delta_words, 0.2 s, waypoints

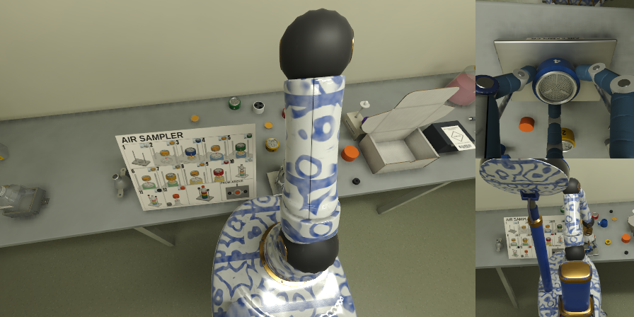R 198 737 340, 0 100 0, -94 0 33, 52, tips 0 -33 146, 31 18 146, -30 17 146. Base. Head -6 60. Camera 780, 0 87 50, 100 0 0

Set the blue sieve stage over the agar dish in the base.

R down 3 tipaway 0 close 15t500509497i489492497m510495497 B500500500
